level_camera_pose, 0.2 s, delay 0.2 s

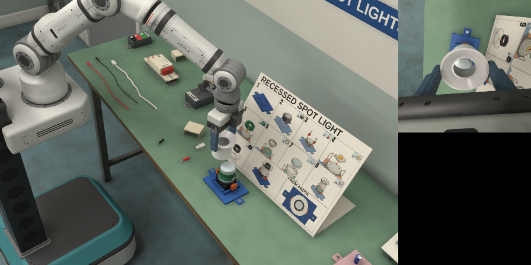R 102 911 978, 0 100 0, 63 0 78, 77. Camera 1086, 2 67 74, 100 -4 0
R526728494500600500563500578077

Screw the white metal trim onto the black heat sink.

R530732488499600500562500578072
